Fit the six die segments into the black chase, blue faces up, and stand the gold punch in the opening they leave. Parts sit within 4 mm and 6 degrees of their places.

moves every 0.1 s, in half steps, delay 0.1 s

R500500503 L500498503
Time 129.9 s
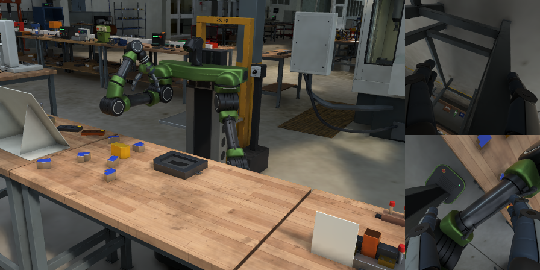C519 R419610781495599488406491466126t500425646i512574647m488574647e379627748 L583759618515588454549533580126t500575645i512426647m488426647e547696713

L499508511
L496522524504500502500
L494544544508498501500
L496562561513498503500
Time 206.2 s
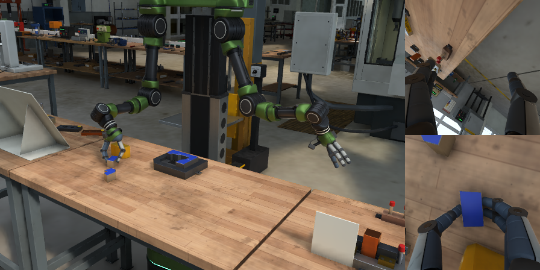C519 R393674675502594465403510522030t500476645i512524646m488525646e426617768 L642649615545577454511546588126t500575645i512426647m488426647e558607689

R500474503497500500500
R503460500488506502500m500476492
R507456496478516502500
R516458497470524499500
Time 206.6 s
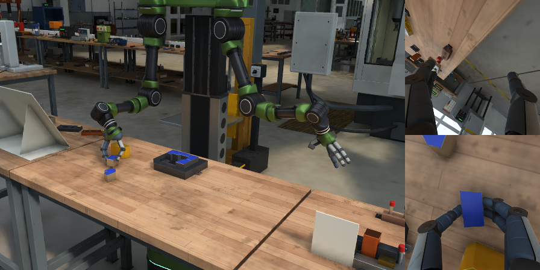C519 R393670674501593462403510523030t500477645i512524646m488525647e428618770 L642648615546577454511546588126t500575645i512426647m488426647e558607689

R523462496466530497500
R529464497464534494500
R535468495464534494500
R542472494464536491500
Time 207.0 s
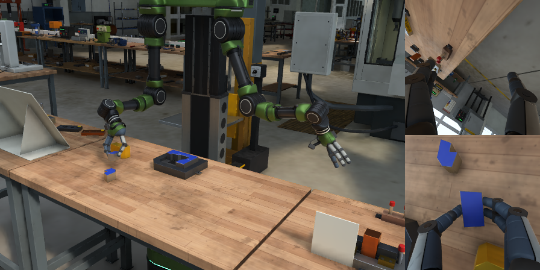C519 R397665673495584446408517536030t500477644i512524647m488525647e435617781 L642648615545577454511546588126t500575645i512426647m488426647e558607689

R548474492464536488500
R553474492466536487500
R559474493468536483500
R565476493469536482500
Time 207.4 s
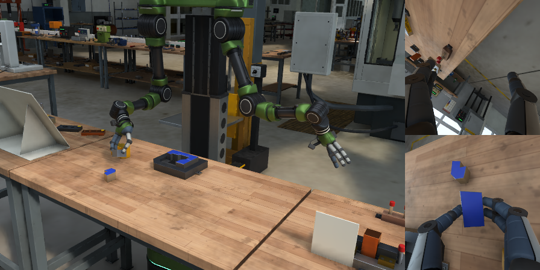C519 R405660670487573433419531549030t500477644i512524647m488525647e441616792 L642649615545577454511546588126t500575645i512426647m488426647e558607689

R570478494472538479500
R572480492475536479500
R570482494479532478500
R565486493483528480500
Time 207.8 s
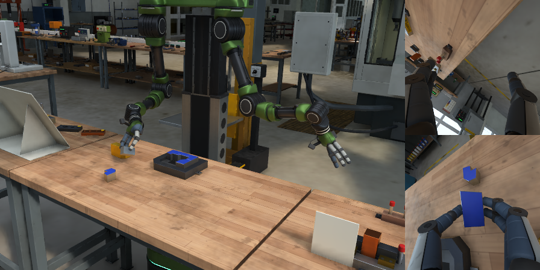C519 R415657668481565427432545558029t500477644i512524647m488525647e439614801 L642648615545577454511546588126t500575645i512426647m488426647e558607689

R559488495487526482500
R550490495492522484500
R543490495494518487500
R535490495495514488500
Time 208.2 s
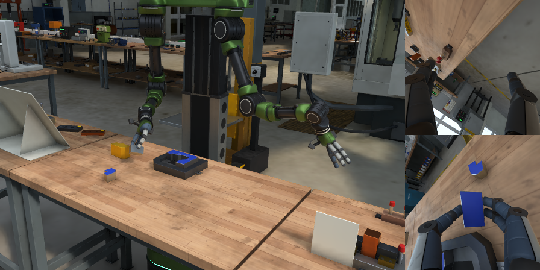C519 R425655667476562425448557563029t500478644i512524647m488525647e431613804 L642648615545577454511546588126t500575645i512426647m488426647e558607689

R530496499500512490500
R527498501501510492500
R524496501499510493500
R523492499496510493500
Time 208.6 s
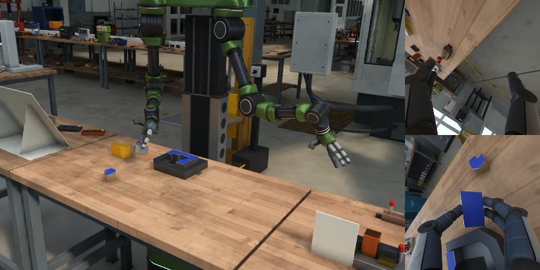C519 R430655666475563426455560566029t500478644i512524647m488525647e428613803 L642649615545577454511546588126t500575645i512426647m488426647e558607689

R524492498498510491500
R533492496498516488500t500525490i500476491m500475491
R543492493500522484500
R556492490505528481500
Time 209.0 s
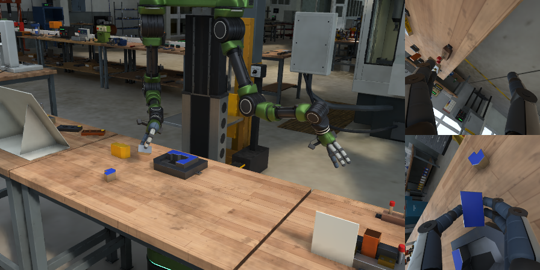C519 R435654665473564428464563569029t500478644i512524647m488525647e425614800 L642648615545576454511546588126t500575645i512426647m488426647e558607689

R565492490509532477500
R569492492512536474500
R569494492515538474500
R566496495519540476500
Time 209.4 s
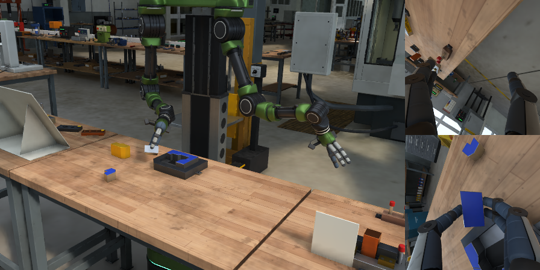C519 R443654663469569435482563575029t500478644i512524647m488525647e423616792 L642649615545577454511546588126t500575645i512426647m488426647e558607689

R560496494521540478500
R557496497523540478500
R551496496525540480500
R547496497529540481500
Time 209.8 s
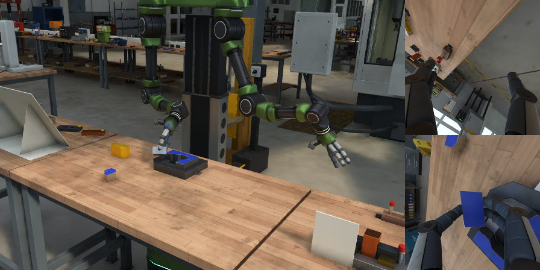C519 R453654662466580450508555583029t500478644i512524647m488525647e428618778 L642649615545577454511546588126t500575645i512426647m488426647e558607689

R543496498531538484500
R540498498533538486500
R537498501532536489500
R531500500535536492500
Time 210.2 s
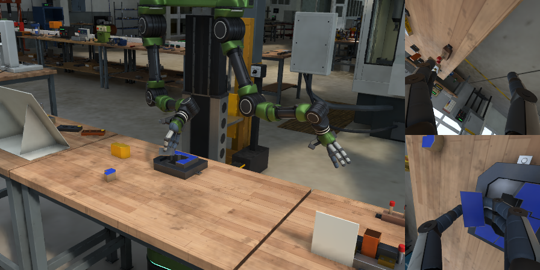C519 R460654661465589472531539587029t500477644i512524647m488525647e437617765 L642649615545577454511546588126t500575645i512426647m488426647e558607689

R525500502536534493500
R519502505536530496500
R514502507532526497500
R508506506526520500500
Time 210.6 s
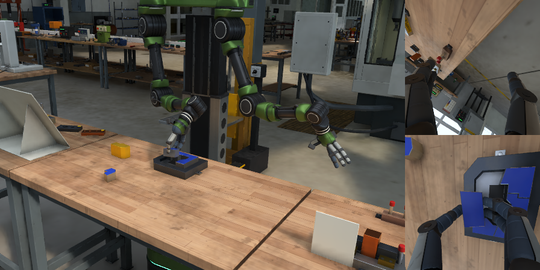C519 R465655662466594496549521585029t500477644i512524647m488525647e446614751 L642649615545577454511546588126t500575645i512426647m488426647e558607689

R505508506518514500500
hold
R501504504
hold
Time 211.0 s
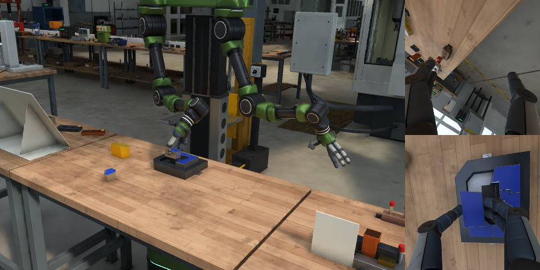C519 R466657663466594511557511582029t500477644i512524647m488525647e449611745 L642649615545577454511546588126t500575645i512426647m488426647e557607689

hold
hold
hold
R498500501500502497500
R497506500500504497500
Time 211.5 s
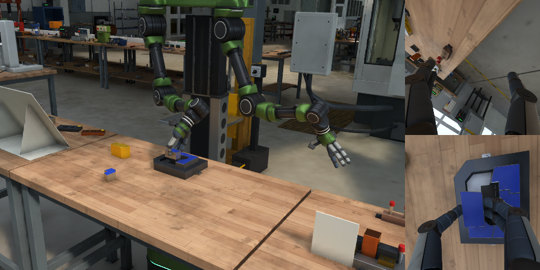C519 R466658663467594512557510582029t500477644i512524647m488525647e449611744 L642649615545577454511546588126t500575645i512426647m488426647e557607689

R496516501500504497500
R497522503t500524491i500475490m500475490
R500530503
R500534503
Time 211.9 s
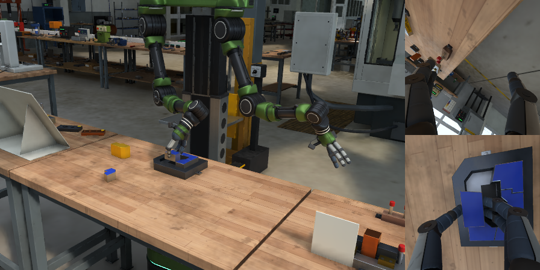C519 R466661663468594513559509581030t500477645i512524647m488525647e449611744 L642649615545577454511546588126t500575645i512426647m488426647e558607689

R500534503
R500530503
R501522502
R500514500
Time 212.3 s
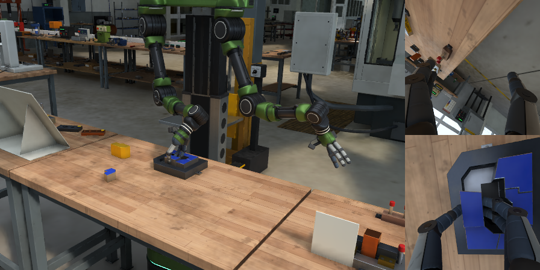C519 R466667663468594513559509581030t500477645i512523646m488524646e449611744 L642649615545577454511546588126t500575645i512426647m488426647e558607689

R499508498
R499504498
hold
hold
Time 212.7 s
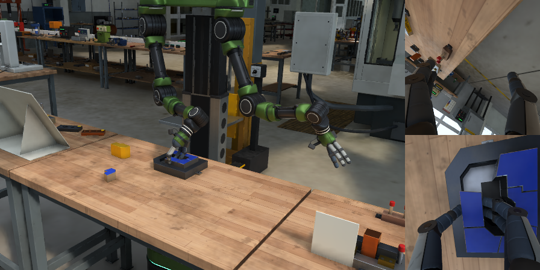C519 R466669662468594513558509581030t500477645i512523646m488524646e450610743 L642648615545577454511546588126t500575645i512426647m488426647e558607689

hold
R497504500t500519493i500482494m500481494
Rt500507498i500494498m500493498
Rt500499500i500501500m500501500
Rt500498500i500502500m500502500
Rt500496500i500502500m500502500
Rt500495500i500503500m500503500
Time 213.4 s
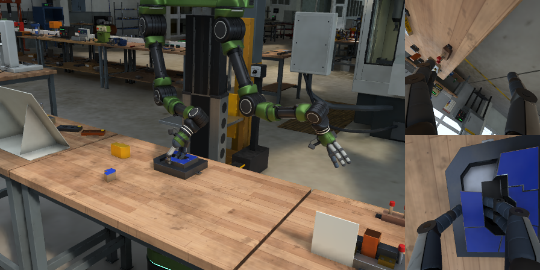C519 R466669662468594513558509581033t500476645i512526646m488527647e450610743 L642649615545577454511546588126t500575645i512426647m488426647e558607689

Rt500493501i500504500m500504500
Rt500492501i500504500
Rt500493501i500502500m500501500
Rt500494501
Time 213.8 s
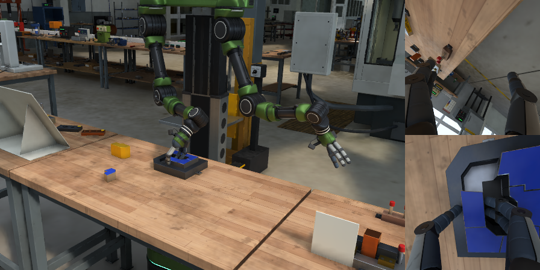C519 R466669662468594512559509581043t500470645i512530646m488531647e450610743 L642648615545577454511546588126t500575645i512426647m488426647e558607689

Rt500495501
hold
hold
R498480504t500493500i500505500m500505500
R494458502502502499500t500492500
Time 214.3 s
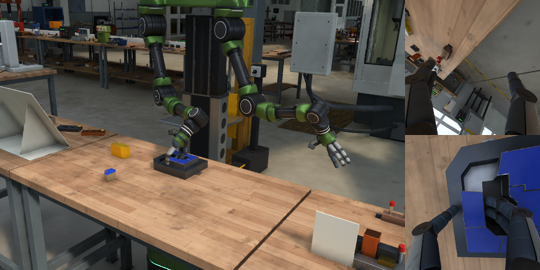C519 R466669662468594512558510581047t500466646i512531646m488531647e450610743 L642648615545577454511546588126t500575645i512426647m488426647e558607689

R475436495500510497500t500496500
R449428485499520496500t500502500
R417438472498530491500
R391452463498534491500
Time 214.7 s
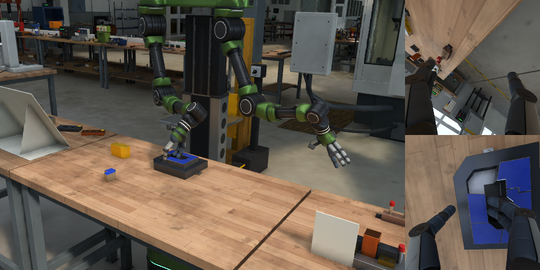C519 R462660660470594514564509577057t500461646i512535646m488535647e448610742 L642649615545577454511546588126t500575645i512426647m488426647e558607689

R376470457498536491500
R369480455498536491500
R366488455498536491500
R365494453496536493500
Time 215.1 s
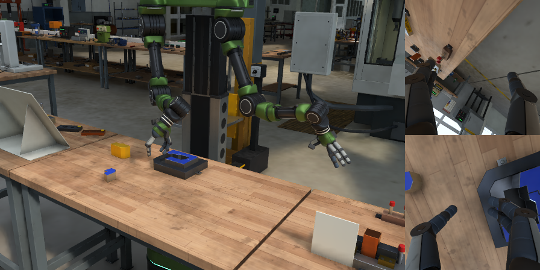C519 R445655654478596518576506564055t500463646i512535646m488536647e443609737 L642648615545577454511546588126t500575645i512426647m488426647e558607689

R368500454496534493500
R368504454496534493500
R366508455498536491500
R369514455498536491500
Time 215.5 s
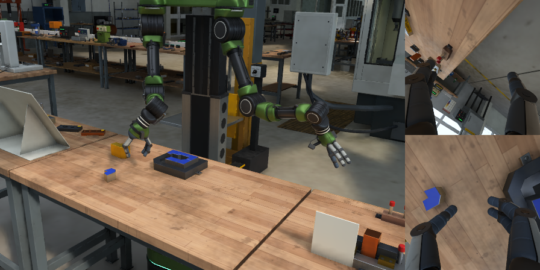C519 R424655646486597520588502548055t500463646i512535646m488536647e436606729 L642648615545577454511546588126t500575645i512426647m488426647e558607689

R380524459496536493500
R397534466496532493500
R430540478498524494500
R460540489497516497500
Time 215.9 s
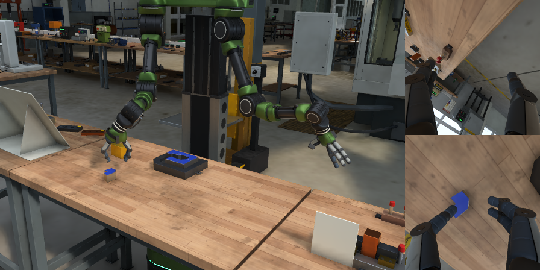C519 R405658639495598521595498530055t500463646i512535646m488536647e428600719 L642648615545577454511546588126t500575645i512426647m488426647e558607689

R485530497
hold
hold
hold
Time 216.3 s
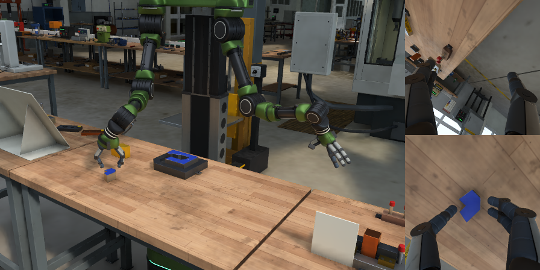C519 R400664637498598521597497523055t500463646i512535646m488536647e425597715 L642649615545577454511546588126t500575645i512426647m488426647e558607689

R498500504
hold
hold
hold
R500510503t500503499i500498500m500498500
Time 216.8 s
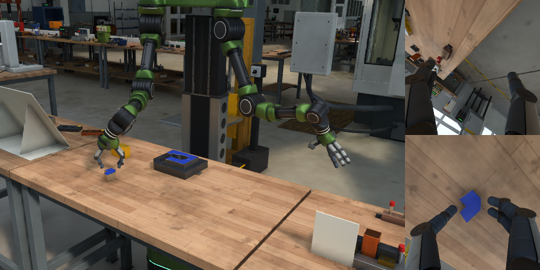C519 R400664637498598521597497523055t500463646i512535646m488536647e425597715 L642648615545577454511546588126t500575645i512426647m488426647e558607689

R501520502501500502500t500512498i500491499m500491499
R500530500t500503500i500498500m500497500
R500534500t500513497i500489498m500489498
R500534503t500497501i500502501m500502501
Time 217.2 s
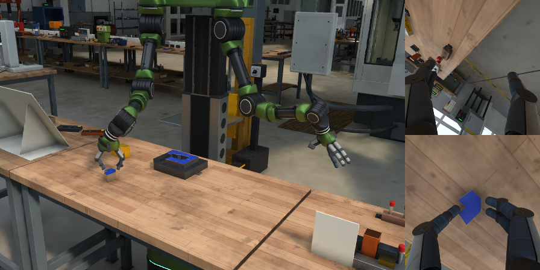C519 R400667637498598521597497523043t500470645i512530646m488531646e425596714 L642648615545577454511546588126t500575645i512426647m488426647e558607689

R500530503
R498518504i500505501m500505501
hold
R498502504
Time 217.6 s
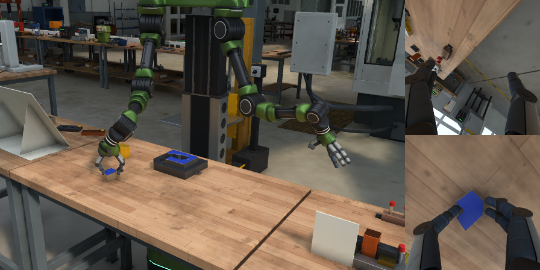C519 R400672637497598522597497523046t500468645i512531647m488531647e425594713 L642648615545577454511546588126t500575645i512426647m488426647e558607689

hold
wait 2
Rt500505500i500495500m500495500
hold
Rt500505500i500495500m500495500
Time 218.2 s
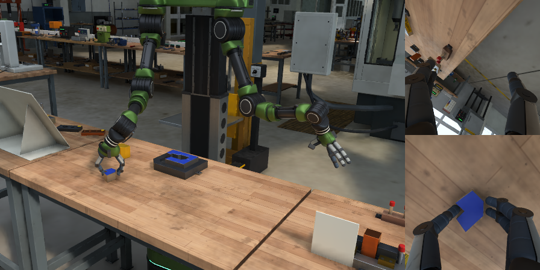C519 R400673637497598521597498523042t500470646i512529647m488529647e425594713 L642649615545577454511546588126t500575645i512426647m488426647e558607689

Rt500505500i500495500m500495500
Rt500505500i500495500m500495500
Rt500505500i500499500m500495500
Rt500501500m500499500
Rt500511496i500491497m500492497
Rt500522491i500482494m500484494
Rt500529487i500476492m500477492
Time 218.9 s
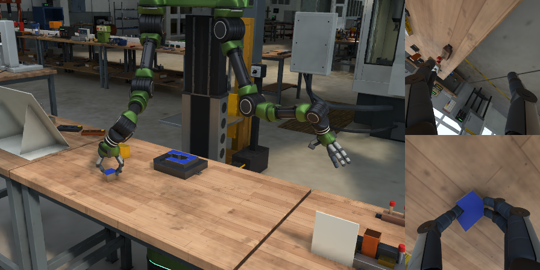C519 R400673637497598521597497523033t500475645i512526646m488525647e425594713 L642649615545577454511546588126t500575645i512426647m488426647e558607689

R500488500497500500500
R499472496494498502500
R498464488485494504500
R497462484475490508500m500478492
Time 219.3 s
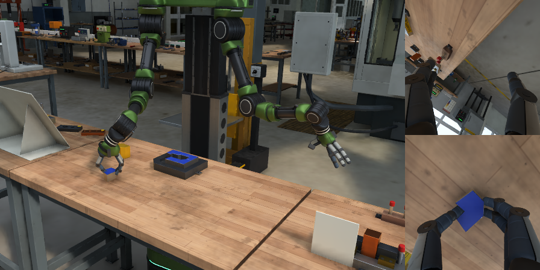C519 R399670636497598519597499524031t500476645i512526646m488524646e426596714 L642649615545577454511546588126t500575645i512426647m488426647e558607689

R500466487468486511500
R505470493462482514500
R510472502459476516500
R512474508460474518500
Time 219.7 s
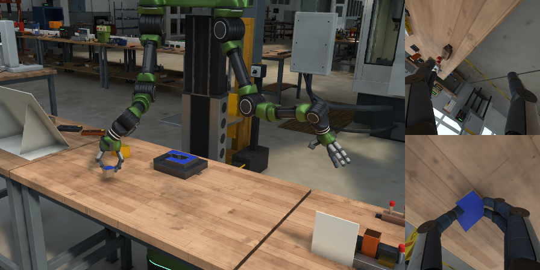C519 R400667633490600502595509531031t500476645i512526646m488524646e427602722 L642648615545577454511546588126t500575645i512426647m488426647e558607689

R514474514461470519500
R518474516465468521500
R519476520467466522500
R522478521469466523500
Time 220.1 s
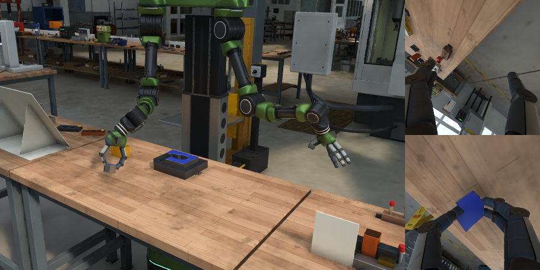C519 R402663634481596479587526542031t500477644i512526646m488524646e430611738 L642648615545577454511546588126t500575645i512426647m488426647e558607689

R525480524472464523500
R528480524475462523500
R528482524476460525500
R529482525478460524500
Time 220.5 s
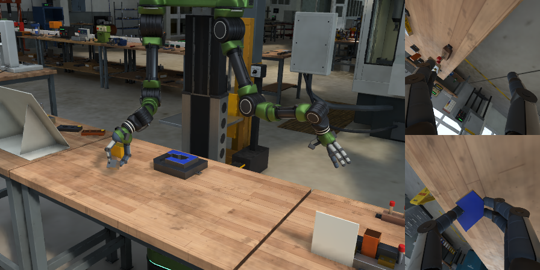C519 R406660637475589461572544553031t500477644i512526646m488524646e431615753 L642648615545577454511546588126t500575645i512426647m488426647e558607689

R530484527479458525500
R530484527481458524500
R531484528484456524500
R533486527485456523500
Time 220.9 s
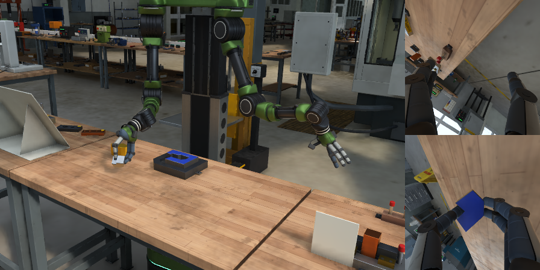C519 R411658641475579444549560563031t500477644i512526646m488524646e431618770 L642648615545577454511546588126t500575645i512426647m488426647e558607689

R534486529488456523500
R534486529488456523500
R536488530489456525500
R536488530491456523500t500525489i500476492
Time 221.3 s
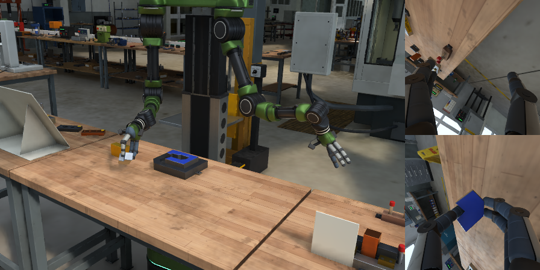C519 R416656644479573435527568568031t500477644i512526646m488524646e431618777 L642649615545577454511546588126t500575645i512426647m488426647e558607689

R536488530492456522500
R536488530492456522500
R537488529495456522500
R537490529496456524500
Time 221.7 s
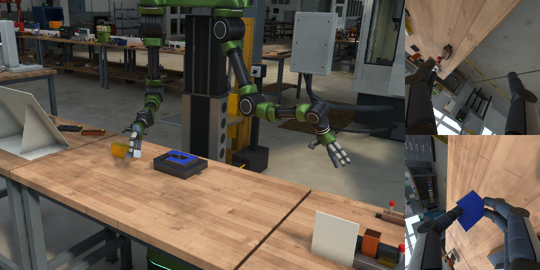C519 R422655648487568428501573569031t500477644i512526646m488524646e431617785 L642648615545577454511546588126t500575645i512426647m488426647e558607689

R537490529498454523500
R536492530501454523500
R536492530502454522500
R537492529504454523500
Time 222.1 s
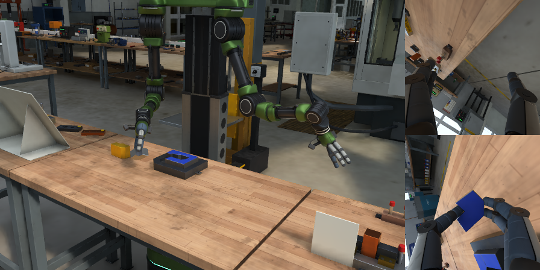C519 R429654652497566425474572565031t500477644i512526646m488524646e432616790 L642649615545577454511546588126t500575645i512426647m488426647e558607689

R537492529504456523500
R537492529506456523500
R536492530506456523500
R534494529506454523500
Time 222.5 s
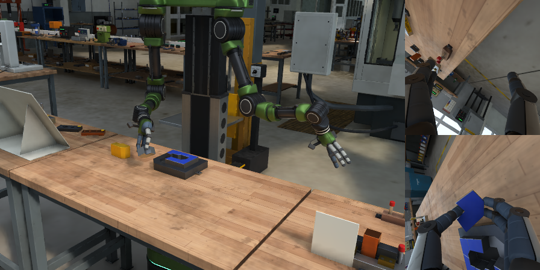C519 R435653656507569428450565557031t500477644i512526646m488524646e433616792 L642649615545577454511546588126t500575645i512426647m488426647e558607689

R533494527508456525500
R532494526509456524500
R532494526510456525500
R530494524512456524500
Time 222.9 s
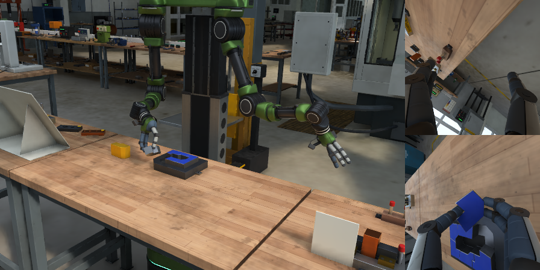C519 R441653660514573434429554545031t500477644i512526646m488524646e433616791 L642648615545577454511546588126t500575645i512426647m488426647e558607689

R530494524512456524500
R529494523513458525500
R528494524513458525500
R526496522515458527500
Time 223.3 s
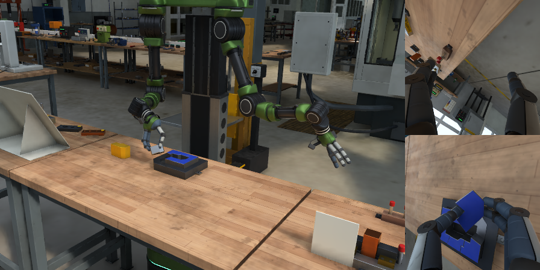C519 R446653664518580443413540529031t500477644i512526646m488524646e433617787 L642649615545577454511546588126t500575645i512426647m488426647e558607689

R525496524515460527500
R524496522515460527500
R524496522516460526500
R521498522517460527500
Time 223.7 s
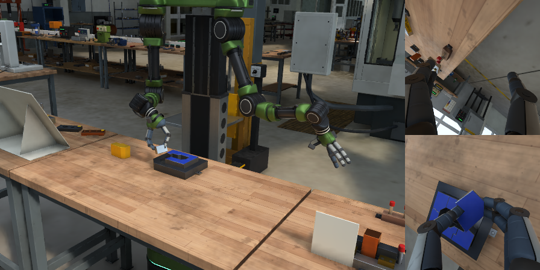C519 R451653667517588455403522508031t500477644i512526646m488524646e431618780 L642649615545577454511546588126t500575645i512426647m488426647e558607689

R519500520520462527500
R518500519520462527500
R515500518520464527500
R513500515522468526500
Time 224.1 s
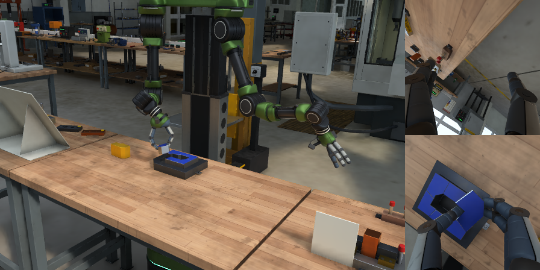C519 R453654670511594467401509491031t500477644i512526646m488524646e431618774 L642649615545577454511546588126t500575645i512426647m488426647e558607689

R509504514519474523500
R506508511514480517500t500525490m500477491
R502510509510488509500
R502506506
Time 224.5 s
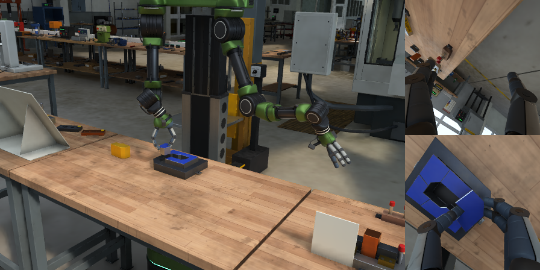C519 R455655672504597477403498477031t500477644i512526646m488524646e431617766 L642649615545577454511546588126t500575645i512426647m488426647e558607689

R499502506
hold
hold
R500496503
hold
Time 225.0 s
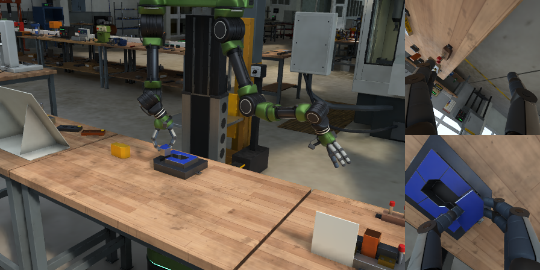C519 R455656672503598479403498475031t500476645i512526646m488524646e431617765 L642649615545577454511546588126t500575645i512426647m488426647e558607689

hold
R500500503500500503500
R503504503499500506500
R503506503
R501508504
R500508503
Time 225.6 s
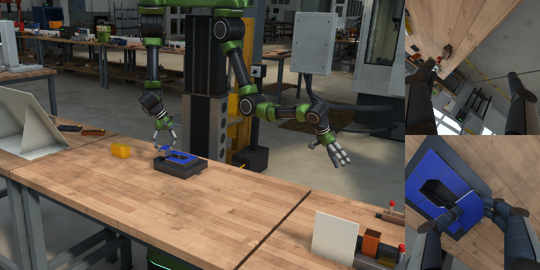C519 R455657672501598479403496475031t500476645i512526646m488524646e431617765 L642649615545577454511546588126t500575645i512426647m488426647e558607689

R498510504
R500518503
R498526504
R500532503
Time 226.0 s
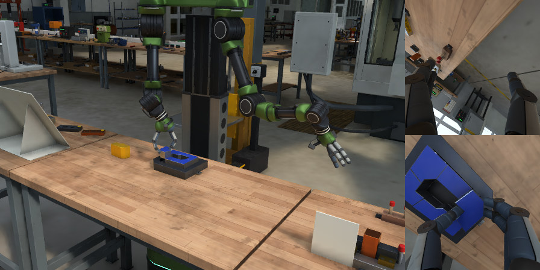C519 R455660672500598479403495475031t500476645i512526646m488524646e431617765 L642649615545577454511546588126t500575645i512426647m488426647e558607689

R498532504
R498528504
R498518504
R497510503
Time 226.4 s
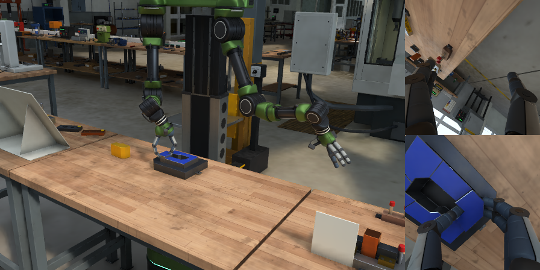C519 R455666672500598479403495475031t500476645i512526646m488524646e431617766 L642649615545577454511546588126t500575645i512426647m488426647e558607689

R497504503
hold
hold
hold
